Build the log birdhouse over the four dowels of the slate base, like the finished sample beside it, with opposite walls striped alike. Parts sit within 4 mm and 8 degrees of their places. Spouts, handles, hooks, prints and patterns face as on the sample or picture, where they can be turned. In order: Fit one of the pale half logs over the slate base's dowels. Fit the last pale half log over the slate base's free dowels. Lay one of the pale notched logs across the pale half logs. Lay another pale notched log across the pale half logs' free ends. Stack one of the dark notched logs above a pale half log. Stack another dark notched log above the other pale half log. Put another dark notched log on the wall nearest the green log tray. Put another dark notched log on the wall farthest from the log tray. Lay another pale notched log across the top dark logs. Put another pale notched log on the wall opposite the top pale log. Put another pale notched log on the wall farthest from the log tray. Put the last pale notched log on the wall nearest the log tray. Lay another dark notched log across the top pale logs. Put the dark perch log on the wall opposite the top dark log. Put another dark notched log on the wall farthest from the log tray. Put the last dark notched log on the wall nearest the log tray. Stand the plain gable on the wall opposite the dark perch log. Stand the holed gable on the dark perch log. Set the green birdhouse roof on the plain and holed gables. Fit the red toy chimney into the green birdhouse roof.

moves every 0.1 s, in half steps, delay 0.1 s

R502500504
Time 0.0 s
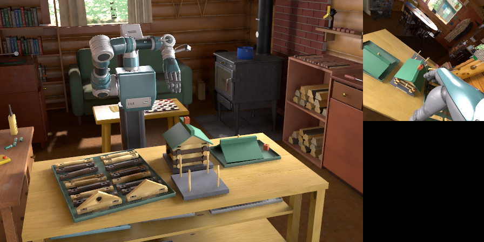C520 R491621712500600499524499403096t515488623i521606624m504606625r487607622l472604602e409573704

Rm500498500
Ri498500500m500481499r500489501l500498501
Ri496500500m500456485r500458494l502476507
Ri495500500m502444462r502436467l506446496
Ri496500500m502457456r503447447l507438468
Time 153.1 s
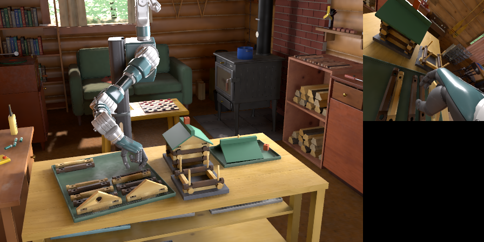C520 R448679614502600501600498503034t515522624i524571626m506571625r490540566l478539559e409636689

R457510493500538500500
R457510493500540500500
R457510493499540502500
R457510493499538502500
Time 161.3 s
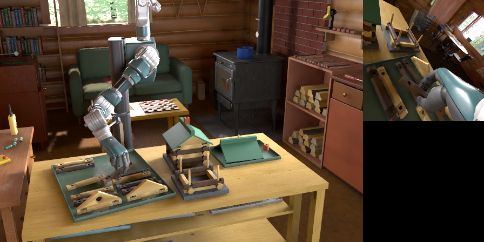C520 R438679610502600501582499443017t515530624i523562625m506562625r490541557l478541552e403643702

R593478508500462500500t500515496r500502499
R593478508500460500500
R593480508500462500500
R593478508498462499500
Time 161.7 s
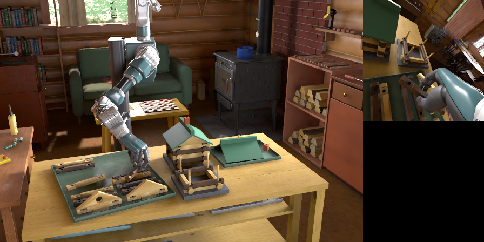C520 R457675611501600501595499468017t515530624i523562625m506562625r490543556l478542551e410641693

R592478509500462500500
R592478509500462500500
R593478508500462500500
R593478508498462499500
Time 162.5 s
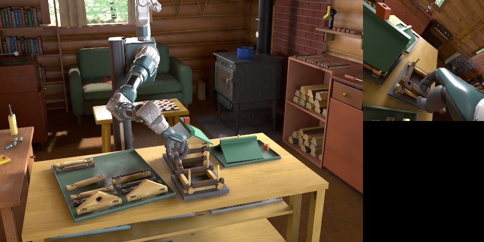C520 R494666612501600500598499521017t515530624i523562625m506562625r490543556l478542551e432632674

R520512506500492500500
R508512505
R504506505
R502502504
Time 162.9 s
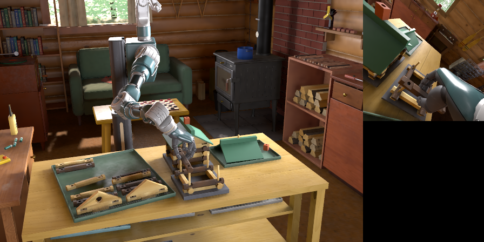C520 R500668612501600501596499529017t515530624i523562625m506562625r490543556l478542551e436630672

hold
hold
hold
R502500504495498497500
R502502504491498496500
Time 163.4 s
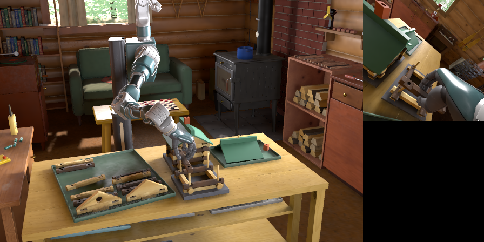C520 R500668612502600499596498529017t515530624i523562625m506562625r490543556l478542551e436631672

R502504504491500496500
R501506506491500496500
R501508506
R502510504
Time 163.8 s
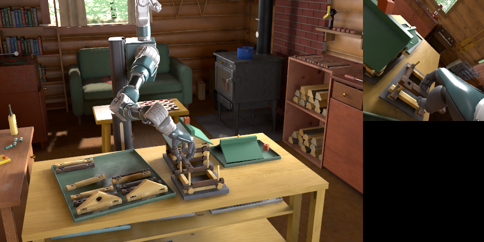C520 R500669612505600493596498529017t515530624i523562625m506562625r490543556l478542551e434633674

R502512504
R501512503
R501506503498500499500
hold
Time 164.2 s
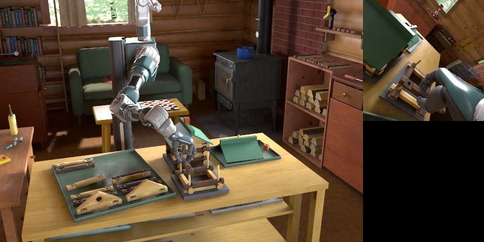C520 R500671612505600493596498529017t515530624i523562625m506562625r490543556l478542551e434634674

hold
R499518504
R499538504
R499556504
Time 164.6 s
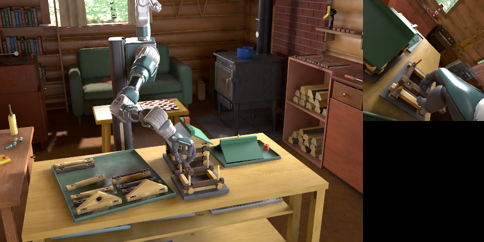C520 R500674612505600493596497529017t515530624i523562625m506562625r490543556l478542551e434635675

R499560504
R497550505
R498534506
R499520504t501515496i499493498m500491496
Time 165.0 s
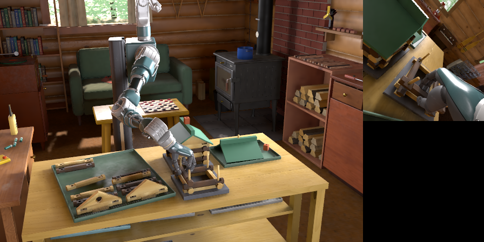C520 R500684612505600493596497529017t515530624i523562625m506562625r490543556l478542551e435638677

R501512503
hold
R499502504
hold
hold
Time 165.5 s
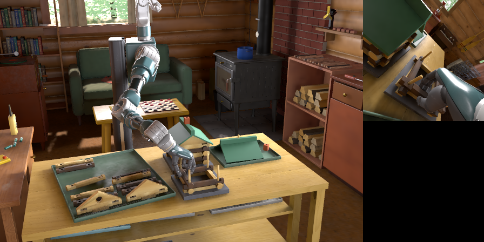C520 R500687612505600493596497529018t515530624i524563625m507562625r490543556l478542551e436639677

R501500503t501507498i500497499m499495498
Rt500499500i500499500m500499500
Ri500501500m500501500
R502500504t500498500i500502500m500501500
Rt500498500i500502500m500502500
Rt500497500i500503500m500502500
Rm500503500
R502496504
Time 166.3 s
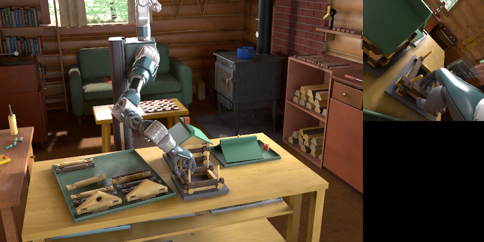C520 R500687612505600493596497529024t515526624i524566626m507565626r490543556l478542551e436639677

R499484504500502500500i500501500m500502500r500498504l500499504
R498470503500504500500l500499503
R491466503502508501500r500498507l501498506
R485468505502514501500r500500504l500499503e482488498
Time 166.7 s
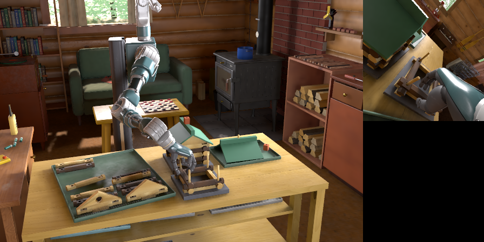C520 R499683612505600493596497527027t515526624i524567626m507568626r490541559l478541554e435639677

R478476505502522501500r500500502l500500503
R471484505502526501500r500500502l500500502
R465492503502530501500r500500502
R462500504502534501500
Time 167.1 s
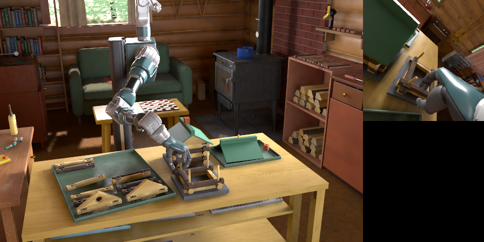C520 R492678613503600494600498509027t515526624i524567626m507568626r490541564l478540558e426639680

R459506504502536501500r500500502l501500501
R459508504503538499500
R457508503503538499500
R457508503502538501500r500499501l500499501
